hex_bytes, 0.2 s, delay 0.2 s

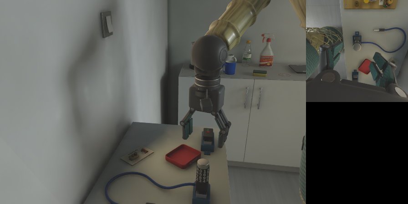R 133 368 620, 1 100 0, -88 1 48, 86. Camera 1391, -1 39 92, 100 3 0

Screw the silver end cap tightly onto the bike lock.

done
